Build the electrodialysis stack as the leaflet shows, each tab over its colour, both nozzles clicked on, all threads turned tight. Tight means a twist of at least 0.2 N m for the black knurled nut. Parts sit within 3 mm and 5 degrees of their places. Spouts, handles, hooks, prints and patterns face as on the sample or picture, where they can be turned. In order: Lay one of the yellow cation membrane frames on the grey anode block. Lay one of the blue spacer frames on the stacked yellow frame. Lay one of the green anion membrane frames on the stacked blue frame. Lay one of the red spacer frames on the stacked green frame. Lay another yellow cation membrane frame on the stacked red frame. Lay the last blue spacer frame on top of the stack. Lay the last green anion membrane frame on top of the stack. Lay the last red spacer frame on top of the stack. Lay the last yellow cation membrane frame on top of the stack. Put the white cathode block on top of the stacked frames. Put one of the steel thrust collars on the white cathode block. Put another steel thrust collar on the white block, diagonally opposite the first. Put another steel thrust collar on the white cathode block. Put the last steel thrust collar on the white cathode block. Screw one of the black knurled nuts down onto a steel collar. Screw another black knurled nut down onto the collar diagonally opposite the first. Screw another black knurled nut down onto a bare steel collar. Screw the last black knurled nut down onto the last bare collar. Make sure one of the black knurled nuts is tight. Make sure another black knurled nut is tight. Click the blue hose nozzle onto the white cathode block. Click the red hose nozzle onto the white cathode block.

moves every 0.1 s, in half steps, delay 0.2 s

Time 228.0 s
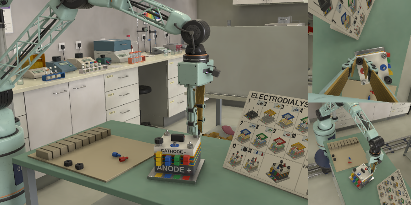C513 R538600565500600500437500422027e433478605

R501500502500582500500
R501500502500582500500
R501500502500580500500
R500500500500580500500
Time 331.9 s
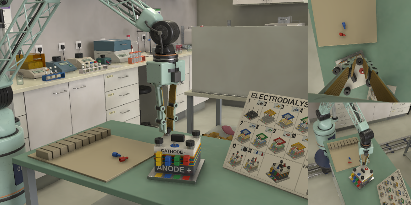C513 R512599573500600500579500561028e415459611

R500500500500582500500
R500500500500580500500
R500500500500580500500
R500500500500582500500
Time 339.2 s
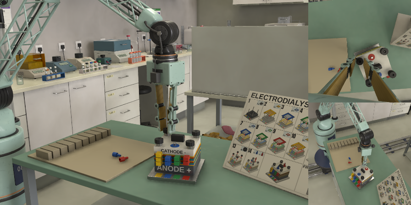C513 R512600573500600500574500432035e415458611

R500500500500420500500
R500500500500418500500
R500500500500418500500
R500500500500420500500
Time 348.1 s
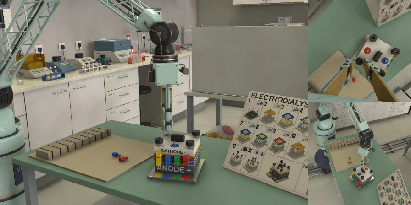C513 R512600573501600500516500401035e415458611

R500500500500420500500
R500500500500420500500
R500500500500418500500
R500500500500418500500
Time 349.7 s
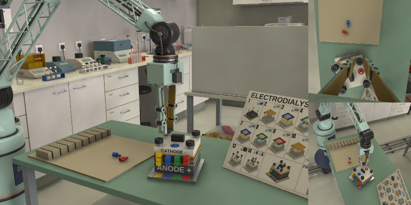C513 R512600573500600500560500580035e415459611

hold
R500498500500506500487
R500500500500514500500
R500500500500540500500
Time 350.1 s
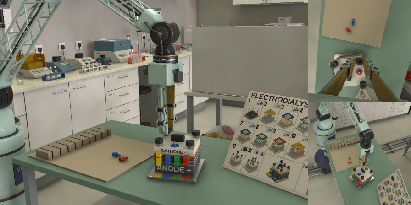C513 R512600573500600500553500585035e416459611

R500500500500564500500
R500502500500578500500
R500502500500582500500
R500504500500582500500
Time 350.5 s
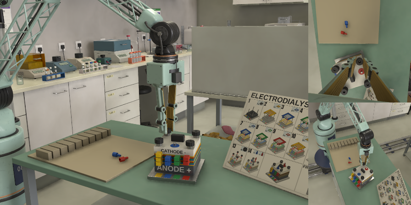C513 R512600573500600501574500568028e415459611

R500504500500582500490
R500506500500582500500
R500508500500580500500
R500508500500580500500
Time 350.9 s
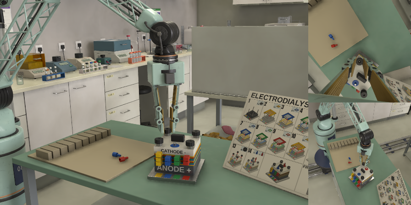C513 R512600573500600500599500515028e415459611

R500510500500580500500
R500512500500582500500
R500512500500582500500
R498514501500582500500
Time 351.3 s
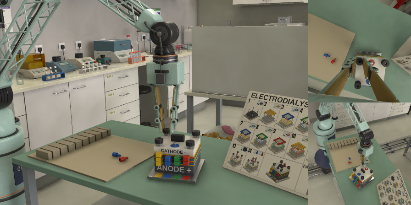C513 R512600573501600500591500458028e415459611

R498516501500580500500
R498516501500580500500
R498518501500580500500
R498518501500582500500
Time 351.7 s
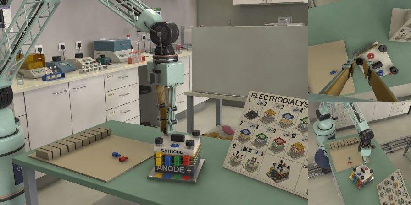C513 R512600573501600500552500415028e415459611

R498520501500582500500
R498520501500582500500
R498520501500580500500
R498520501500580500500
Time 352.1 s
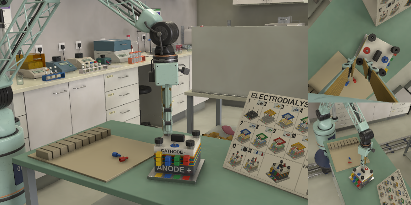C513 R512600573501600500496500400028e415459611

R498520501500582500500
R498520501500582500500
R498520501500580500500
R498520501500580500500
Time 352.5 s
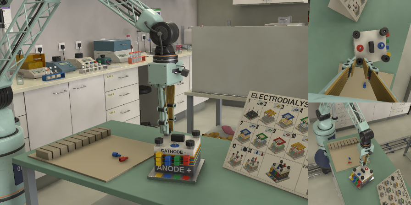C513 R512600573500600499442500419028e416459611

R498520501502582499500
R498520501502582499500
R499520503500580500500
R499520503500580500500
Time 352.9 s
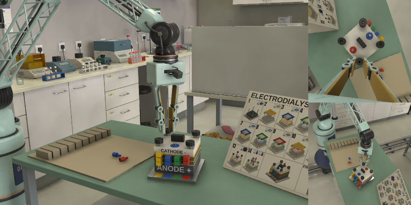C513 R512600573500600499406500465028e416459611

R499520503502580499500
R498520501502582499500
R498520501500582500500
R501520502500582500500
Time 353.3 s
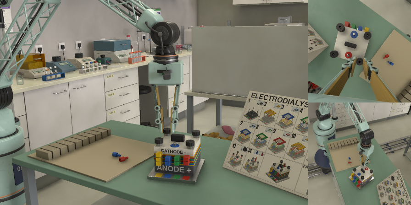C513 R512600573500600499402500522028e416459611

R501520502500580500500
R501520502500580500500
R501520502500582500500
R501520502500582500500
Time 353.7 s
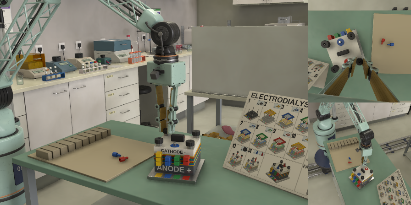C513 R512600573499600500431500572028e416459611

R501520502500582500500
R501520502500580500500
R501520502500576500500
R501520502500550500500
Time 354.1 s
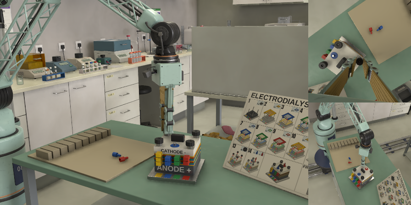C513 R512600573499600500483500598028e416459610

hold
hold
hold
R500510500500494500510
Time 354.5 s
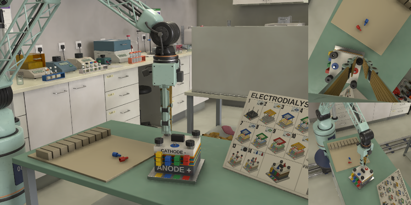C513 R512600573499600501519500598028e416459610

R500502500500484500507
R500500500500458500500
R501500502500432500500
R501500502499420498500
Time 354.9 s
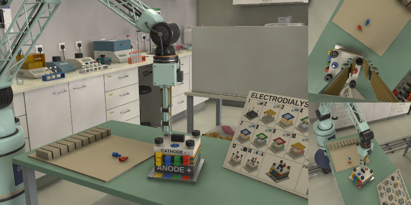C513 R512600573499600501515499599030e416459610

R500500500499418498500
R499498498500418500500
R500500500500418500500
R500500500500420500500
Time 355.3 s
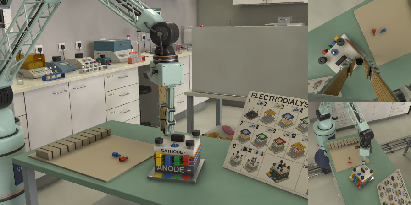C513 R512600573500600500456500590035e416459611

R500500500500420500500
R500500500500420500500
R500502500500418500500
R500500500500418500500
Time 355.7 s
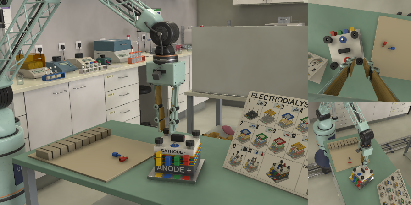C513 R512600573500600500414500551035e416459611

R500500500500420500500
R500500500500420500500
R500500500500420500500
R500502500500418500500
